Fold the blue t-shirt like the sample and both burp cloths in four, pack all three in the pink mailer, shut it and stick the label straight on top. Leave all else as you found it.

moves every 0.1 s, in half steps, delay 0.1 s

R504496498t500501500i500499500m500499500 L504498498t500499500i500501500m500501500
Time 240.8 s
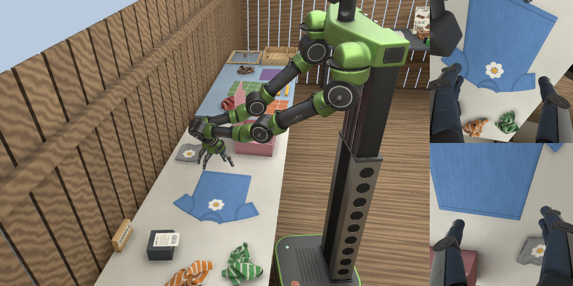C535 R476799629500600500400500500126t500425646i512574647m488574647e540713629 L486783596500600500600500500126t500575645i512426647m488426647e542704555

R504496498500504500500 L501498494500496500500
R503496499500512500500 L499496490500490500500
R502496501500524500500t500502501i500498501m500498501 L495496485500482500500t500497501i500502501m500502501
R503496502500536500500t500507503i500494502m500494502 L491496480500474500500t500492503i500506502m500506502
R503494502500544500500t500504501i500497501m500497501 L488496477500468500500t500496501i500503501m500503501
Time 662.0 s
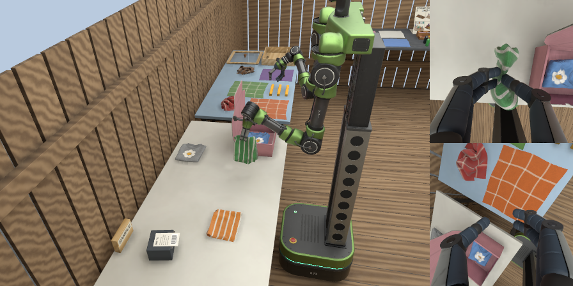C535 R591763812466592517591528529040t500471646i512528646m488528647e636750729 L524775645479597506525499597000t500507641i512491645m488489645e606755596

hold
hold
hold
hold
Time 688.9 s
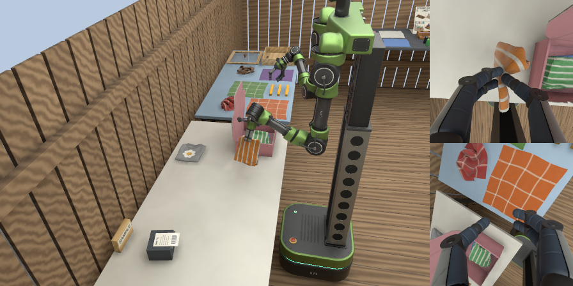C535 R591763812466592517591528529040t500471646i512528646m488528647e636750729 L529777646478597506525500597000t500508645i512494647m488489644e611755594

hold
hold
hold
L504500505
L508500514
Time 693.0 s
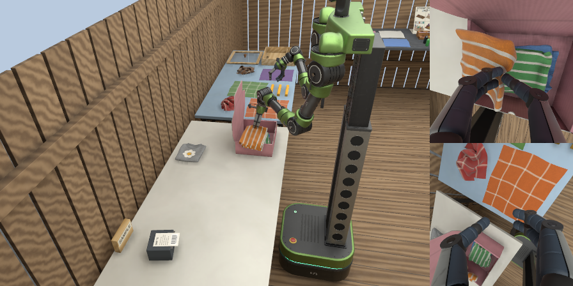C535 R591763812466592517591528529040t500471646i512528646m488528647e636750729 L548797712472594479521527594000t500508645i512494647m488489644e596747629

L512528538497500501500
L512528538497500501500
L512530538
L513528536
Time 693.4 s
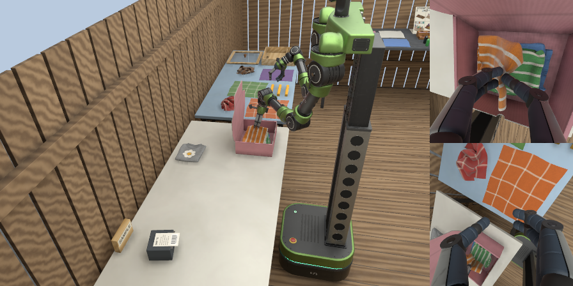C535 R591763812466592517591528529040t500471646i512528646m488528647e636751729 L550802719471593477521529593000t500508645i512494647m488489644e595743636

L511530535
L511530535504500500500
L510532534505500499500
L511532532507502497500
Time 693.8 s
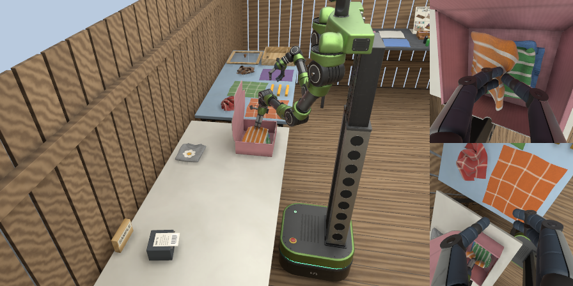C535 R591763812466592517591528529040t500471646i512528646m488528647e636751729 L552808725471593478520529594000t500508645i512494647m488489644e594740641

L510534530509502496500
L510536525511502497500
L509532520513502498500
L506524513511500497500
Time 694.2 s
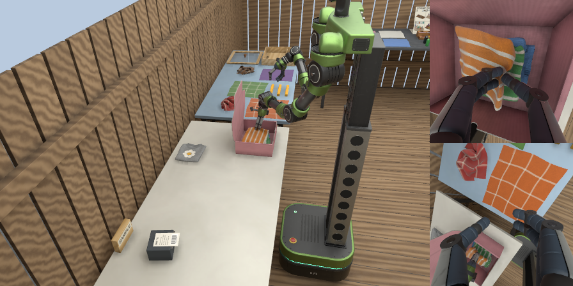C535 R591763812466592517591528529040t500471646i512528646m488528647e636751729 L553814731473595482522524595000t500508645i512494647m488489644e594738645

L505516508508500498500
hold
hold
L501498498
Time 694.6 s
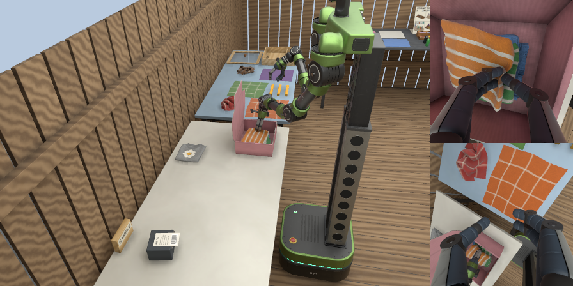C535 R591763812466592517591528529040t500471646i512528646m488528647e636751729 L554817733474595486522520595000t500508645i512494647m488489644e593738645

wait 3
L499500502502498501500
L496502507504496500500
L494502510507494500500
L494504510507492500500
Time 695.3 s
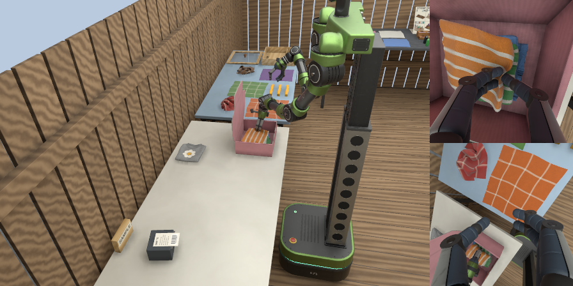C535 R591763812466592517591528529040t500471646i512528646m488528647e636751729 L553817733473596487521519596000t500508645i512494647m488489644e593737645

L498502508507494500500
hold
hold
hold
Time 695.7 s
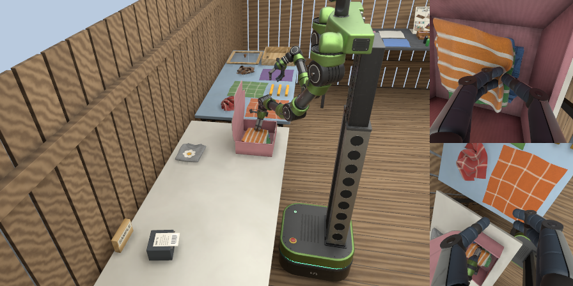C535 R591763812466592517591528529040t500471646i512528646m488528647e636751729 L552818735474596489518515597000t500508645i512494647m488489644e593737646

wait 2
L500498496503500499500t500477487i500520490
Lt500486492i500511494m500506498
L500498496505500499500t500503498i500495498m500495501
L500498496508500498500t500515501i500483500m500488503
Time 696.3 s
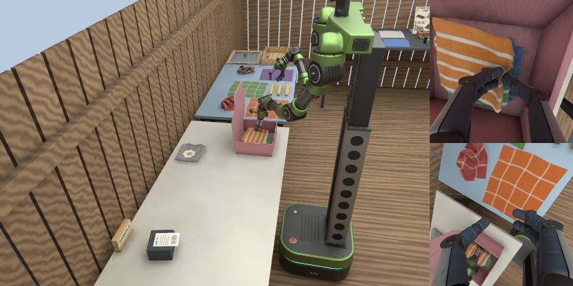C535 R591763812466592517591528529040t500471646i512528646m488528647e636751729 L552818735474596490518515597000t500508645i512494647m488489644e593738645

L501498494508502498500t500518502i500481501m500487503
L501498494508502498500t500514502i500485501
L500498496508502498500t500506500i500494500
L500496496t500501500m500499500
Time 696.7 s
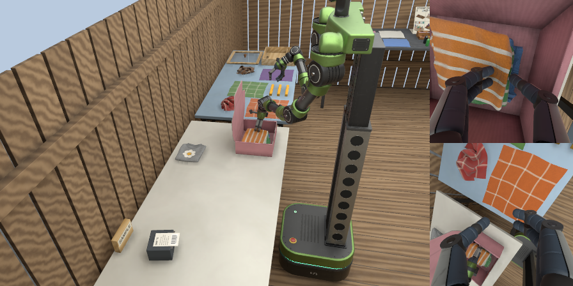C535 R591763812466592517591528529040t500471646i512528646m488528647e636751729 L552817735475597495519510598031t500525646i512476647m488477647e593740642

L500488496507500497500
L500474496508502498500
L501456494511502497500
L501444491511504497500
